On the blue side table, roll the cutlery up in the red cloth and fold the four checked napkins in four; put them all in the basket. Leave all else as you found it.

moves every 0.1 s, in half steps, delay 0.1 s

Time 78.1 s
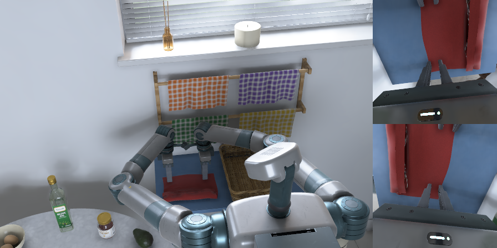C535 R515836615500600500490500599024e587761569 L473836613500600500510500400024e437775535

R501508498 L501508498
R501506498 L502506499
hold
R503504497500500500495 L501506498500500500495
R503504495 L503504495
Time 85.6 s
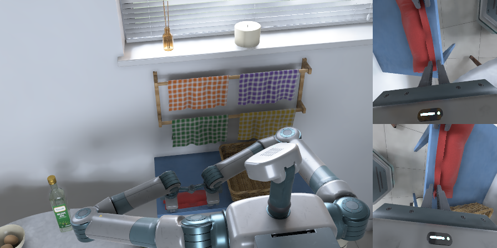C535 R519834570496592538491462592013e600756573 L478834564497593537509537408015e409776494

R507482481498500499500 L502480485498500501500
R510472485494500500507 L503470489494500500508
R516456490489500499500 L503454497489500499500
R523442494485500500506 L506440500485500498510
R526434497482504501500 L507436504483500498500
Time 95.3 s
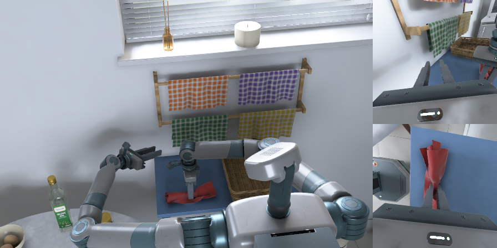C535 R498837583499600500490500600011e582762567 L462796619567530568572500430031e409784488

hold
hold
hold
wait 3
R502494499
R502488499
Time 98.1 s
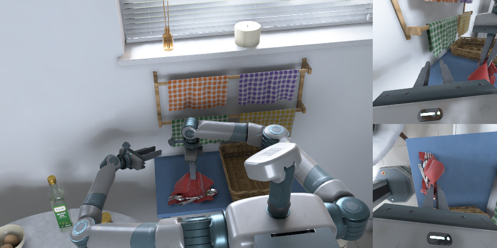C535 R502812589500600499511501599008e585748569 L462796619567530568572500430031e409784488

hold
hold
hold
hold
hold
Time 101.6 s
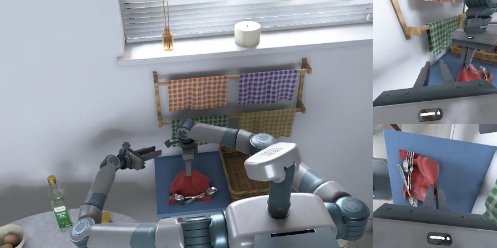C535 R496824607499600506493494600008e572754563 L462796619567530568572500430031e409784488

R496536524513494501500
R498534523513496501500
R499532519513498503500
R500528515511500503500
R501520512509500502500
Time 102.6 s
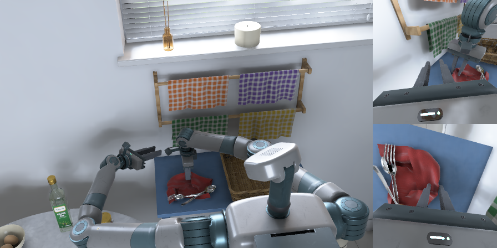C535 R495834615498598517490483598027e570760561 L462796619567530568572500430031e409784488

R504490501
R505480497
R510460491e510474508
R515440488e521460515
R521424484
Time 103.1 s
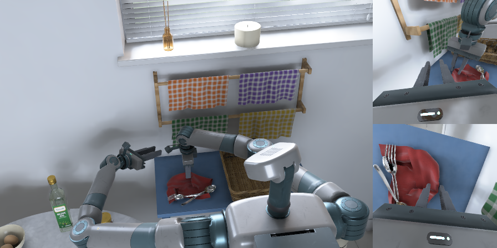C535 R495831615498598517490483598030e570759561 L462796619567530568572500430031e409784488

R523420479
R529424476497504503500
R532434473494506508500
R539444469489510511500
R542448464485512514500
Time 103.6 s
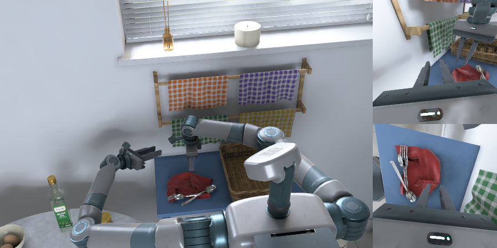C535 R501815611495599515494484599030e584748568 L462796619567530568572500430031e409784488

R551450459485514512500
R558454453485514512500
R563456448485512512500e592492525
R566462445483512515500e596494524
R558468453487510512500
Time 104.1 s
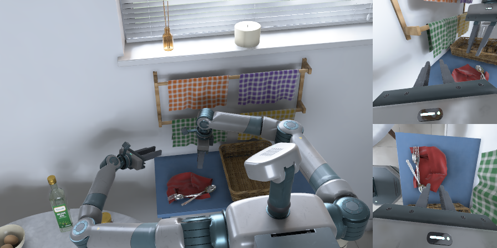C535 R511806602487599507503493600030e599746573 L462796619567530568572500430031e409784488

R546476463490508509500
R527488476
hold
R503498497498500501500 L501498498
hold
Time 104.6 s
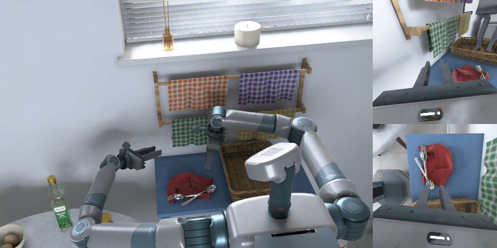C535 R518803597483598502508499600030e612746576 L462796619567530568572500430031e409784488

hold
R503498497
R498502492500496500500
R490508484499490498500
R478516473500482494497
R467524461500474492500
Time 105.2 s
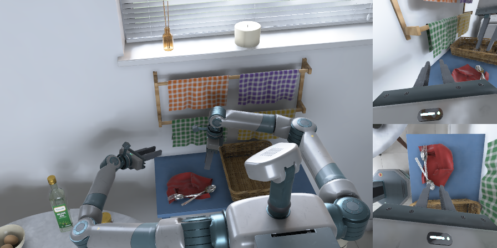C535 R517803596483599501505500600030e610746575 L462796619567530568572500430031e409784488

R461530455502470491500
R461534455502468491500
R464536458502466491496
R467536461501466489500
R470536467501466489500
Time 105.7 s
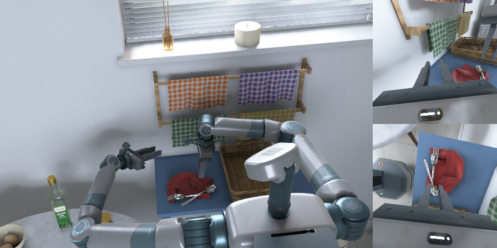C535 R509810588489599499485499599023e601749574 L462796619567530568572500430031e409784488

R473536468502466491500
R478540471502468491500
R481540474502472493500
R484542478502474493497
R485542481503476495500
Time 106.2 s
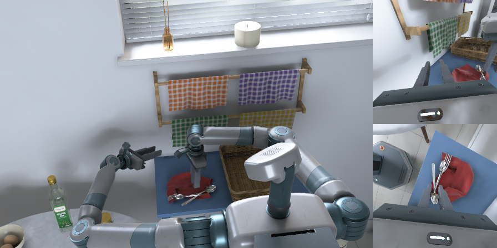C535 R503819581497600498460501592023e589753570 L462796619567530568572500430031e409784488

R490538484503478495500
R492530488503482497500
R498518492
hold
R502502499500498500500
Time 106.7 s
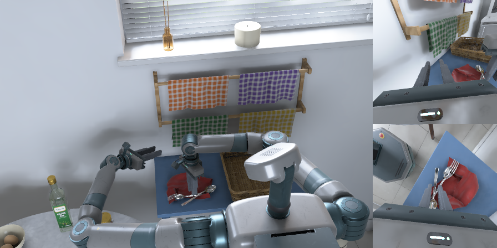C535 R501826579500600500448500586020e586756569 L462796619567530568572500430031e409784488

R502498499e493494498
hold
hold
hold
R501498498
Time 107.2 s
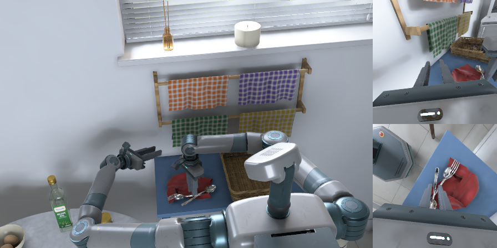C535 R501826579500600499448501585020e585755569 L462796619567530568572500430031e409784488

R501502496
R498506494
R498508494
R497510495
R497510495
R496510493
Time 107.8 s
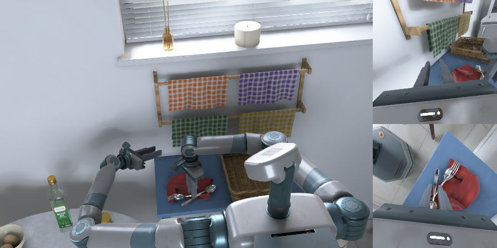C535 R500828578500600499448501585020e585756569 L462796619567530568572500430031e409784488

R498510492
R498510492502500501500
R498510494
R497510495
R497510495
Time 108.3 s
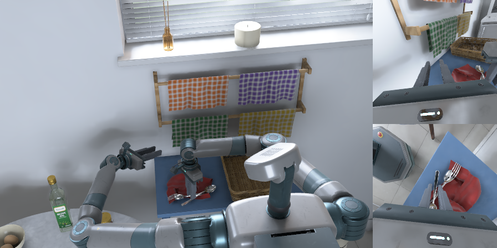C535 R499830577500600500448500585020e584758568 L462796619567530568572500430031e409784488

R497510495
R498508494
R499508498
R501508498
R502508499
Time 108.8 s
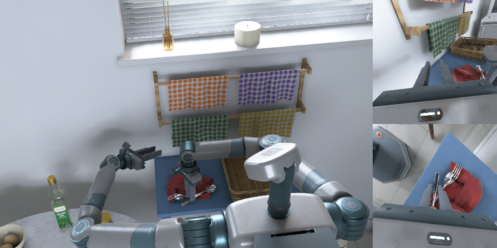C535 R498833577500600500448500585020e583759568 L462796619567530568572500430031e409784488

R501508498
R501508498
R501510498
R504510499
R504510499
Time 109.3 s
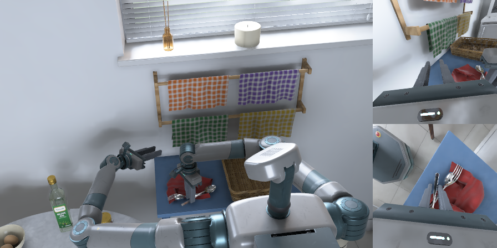C535 R498835577500600500448500585020e583761567 L462796619567530568572500430031e409784488

R501498498
R504496499
hold
hold
hold
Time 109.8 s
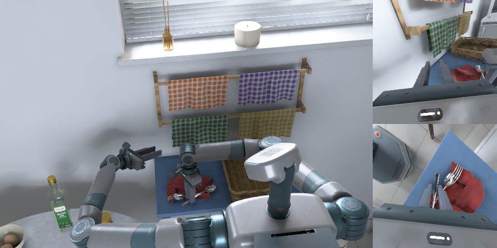C535 R498835577500600500448500585020e583761567 L462796619567530568572499430031e409784488

R501498498
hold
hold
R504498499
R508498498500500500497
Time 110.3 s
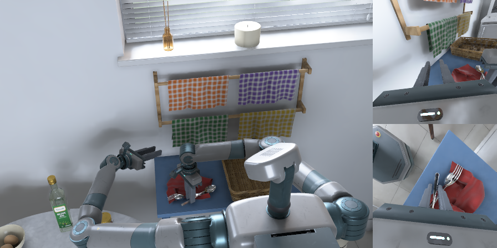C535 R498835577500600500448500585020e583761567 L462796619567530568572500430031e409784488

R510498499
R510498499
R508498500
R506500500
R506500498
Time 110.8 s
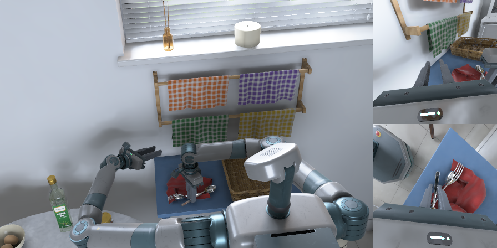C535 R499835577500600500448500585017e584761568 L462796619567530568572500430031e409784488

R504502499
R503504497
hold
R501504498
R502504499
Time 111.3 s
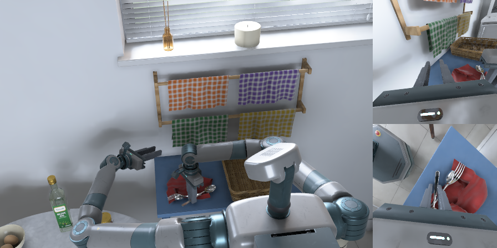C535 R500836577500600500448500585017e585762568 L462796619567530568572500430031e409784488

hold
hold
hold
R501498498499500498492
hold
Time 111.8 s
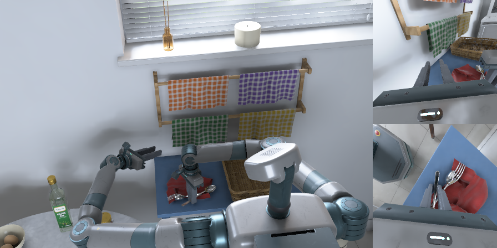C535 R500837577500600500448500585013e584762568 L462796619567530568572500430031e409784488

R503498495500500500495
R503498497500500500495
R503498497500500500495
hold
hold
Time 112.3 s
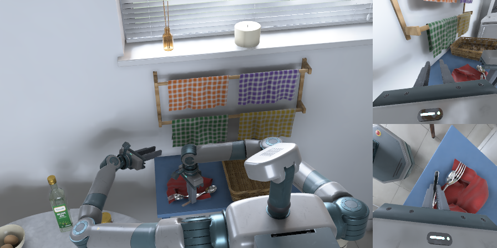C535 R500837577501600500448501585010e584762568 L462796619567530568572500430031e409784488

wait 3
R501484498 L499496496499502502500
R501468498 L498496494497504505500
R502448499501500502500 L495496491494506508500
R502436499501502502500 L496498485492508510500
R505430503501508502500 L496498478489510513500
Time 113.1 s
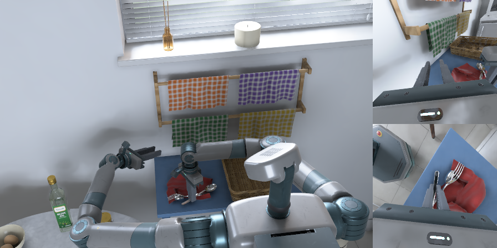C535 R500833577500600500448500585010e584760568 L461796618567532567570500429031e409783489

R510428506500516500500 L499498473486512516500
R527426516500526500500e519456509 L505500464483516521500
R545424527500534500500e535452513 L506506455482518526500e499480513
R565424541500538500500 L508510446480520526500e495466514
R575430546500540500500 L509512442480520526500e496472509
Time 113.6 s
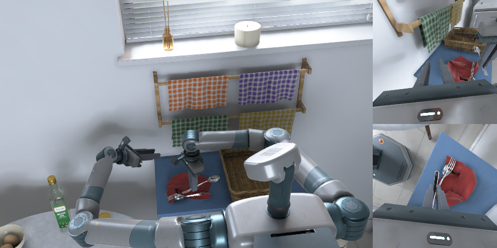C535 R503819579500600500459500591010e588752570 L461797612568547556563501422031e408777490

R581444547500540500500 L507512442478520527500e498470517
R578458545500540500500 L508512446481520528500e501476520
R575476540500540500500 L506512455483518527500
R570488537499540498500 L509512462488516524500
R570496535499540498500 L512512468490514523500
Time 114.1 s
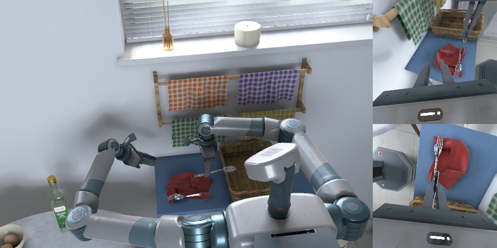C535 R520808590499600500490500600010e606745575 L462800601563568537550501414031e407771493

R567498534499540498500 L517510471492514523500
R569498531500540500500 L522510473492514523500
R569498531500540500500 L526508474494514522500
R568498529500540500500 L531510475493514521500
R568498529500540500500e555498504 L533510477493514521500
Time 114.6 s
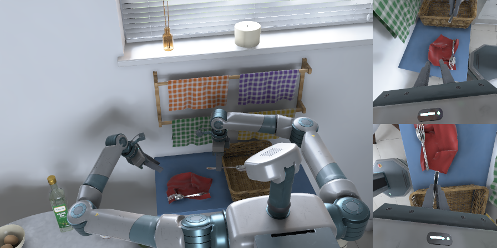C535 R534807597500600500520500598010e618746576 L466803595554579527541503409031e408769497

R567498527500540500500e552496502 L535510478491514521500
R568498529499540498500 L538510479492514523500
R567500527499540498500 L540512481492514523500
R568496529499540498500 L541510483492514523500
R566496528502540499500 L541510483492514523500
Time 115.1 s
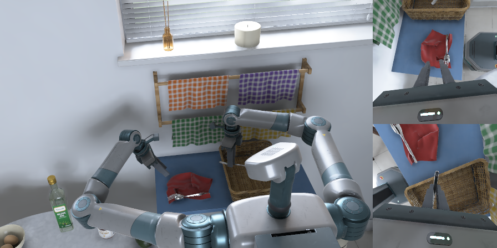C535 R548808603500600500548500588010e629745576 L473806591543588518531504405031e412768505

R567498527502540499500 L543512484494514522500
R565498526500540500500 L544512486493512521500
R565498526500540500500 L544516486493512521500
R563498526500540500500 L542516487491512521500
R561498525500540500500e542496493 L542516487492514523500
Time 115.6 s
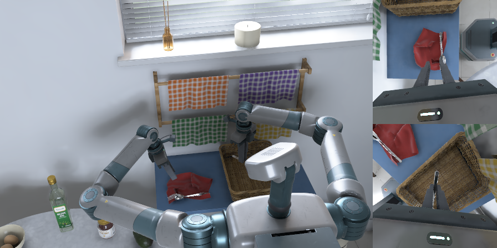C535 R560807609500600500569500572010e638746576 L481809588531594510523503403031e416768512

R561498525500540500500 L541516489492514523500
R559500526500540500500 L541518489494512522500
R561506527500540500500 L543522490495508520500
R564518528500540500500 L544528488496506518500
R566532530500540500500 L547532489498504515500
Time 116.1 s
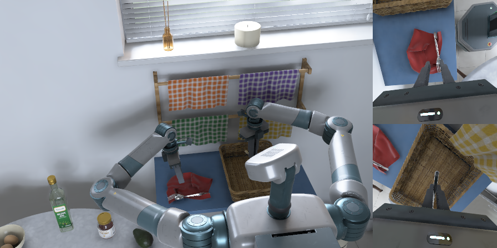C535 R572808615500600500587500549010e647745574 L489813586516599503514500401031e423768523

R564544530500540500500 L547536491498504515500e540510541
R557554526502540499500 L544538494498504517500e543508542
R549560522502540499500 L540538493498504517500
R533560514502534499500 L530534496499504513500
R521556507500526500500 L522528496499502511500
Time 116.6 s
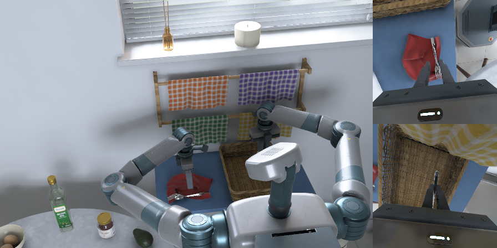C535 R586819621500600500598500519010e656752572 L499822585503600500510500401031e433771533

R507554502500516500500 L512526499
R502552499 L508522498
R499544498 L504518499
R499532498 L501512498
hold
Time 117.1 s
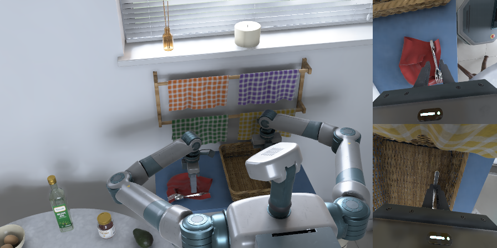C535 R587830622500600500600500509010e656758572 L502827585500600500510500400031e435773534

R501506498 L501500498
R501500498
hold
R501498498
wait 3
L498498499
hold
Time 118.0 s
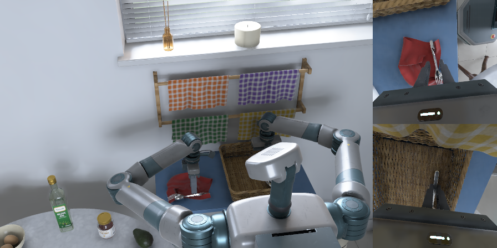C535 R587832622500600500600500509010e656759572 L502827585500600500510500400031e435773534

hold
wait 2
R501500498
R501502498
R499504498
R499506498
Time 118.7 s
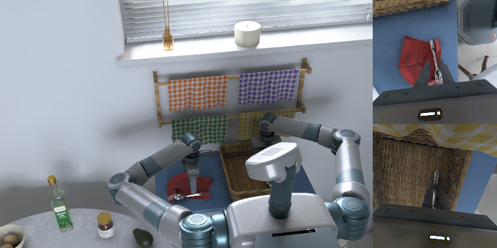C535 R587832622500600500600500509010e656759572 L501827585500600500510500400031e435773534

R499508498
R501508498
R501508498
R501506498
R501506498
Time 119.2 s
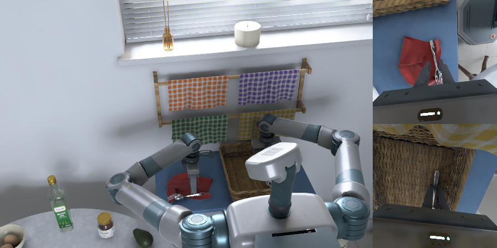C535 R587834622500600500600500509010e656760572 L501827585500600500510500400031e435773534

R499506498
R499508498
R499508498
R502508499
R501498498
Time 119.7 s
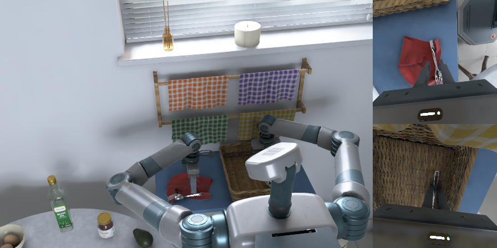C535 R587835622500600500600500510010e656761572 L501827585500600500510500400031e435773534

hold
hold
hold
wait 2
R502498499498500501506 L493502498500498500497
R500498500498500501510 L486506495500498500494
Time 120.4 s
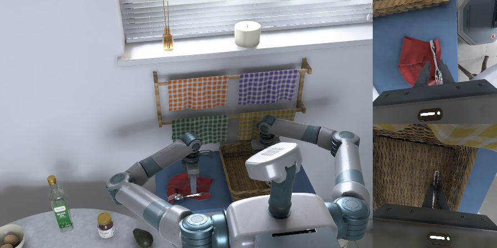C535 R587835622500600500600500509010e656761572 L501827585500600500510500400030e434773534

R500498500498500501509 L478512494500496500500
R499496498500500500506 L475516492500496500500
R501494498 L479518493500496500500
R501488498 L488520495500496500500
R501472496 L495520497
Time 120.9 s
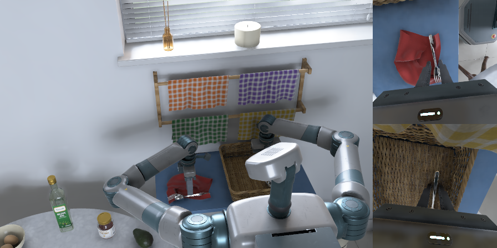C535 R587835622500600499600500509026e655761572 L497831584500600500513500401025e432775531

R502452493 L499522498502498499497
R502430491 L499520498
R503418489 L501520498502500499496
R501416487501498502500 L501514498500500500500
R505422482500496500500 L501510498500500500493
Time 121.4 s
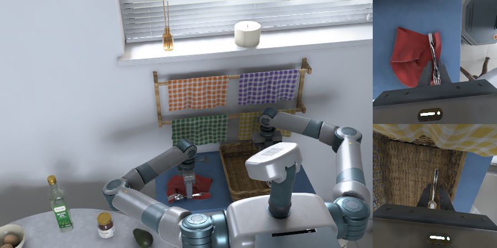C535 R587822621500600500600500510026e657755572 L496836584500600500513500401021e431777530

R521428470500488500500e527460491 L502504499
R541432452498482501500 L502500499500500500495
R566436437500476500500
R579442425498474501500 L501496498500500500492
R578450429500474500500
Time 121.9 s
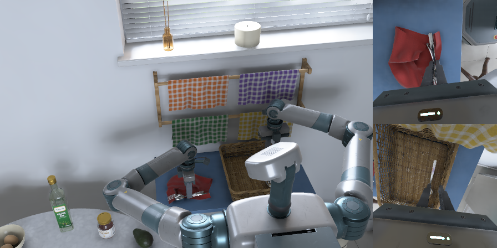C535 R594809613500600500598500520026e665748569 L496836584500600500513500401004e431777530

R568462438498476501500
R545474459498480499500
R525486477498486499500
R509494489
hold
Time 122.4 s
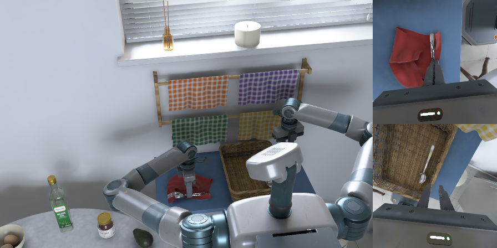C535 R605802603500600500594500535026e679745562 L497836584500600500513500401002e431777530

hold
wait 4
R498500499
hold
hold
hold
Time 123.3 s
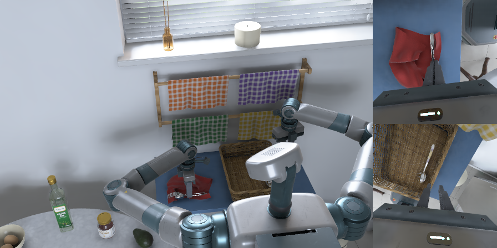C535 R605803603500600499594500535026e679745562 L497836584500600500513500401002e431777530

L500496500
L500488500
L500476500
L501466498
L501462496
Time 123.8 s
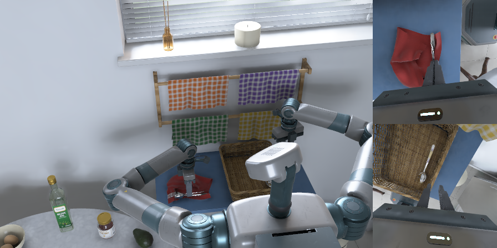C535 R605803603500600499594500535026e679745562 L496834584500600500513500401002e431776530

L499462498
L499462498501500502500
L500462500
L501468498
L500476500
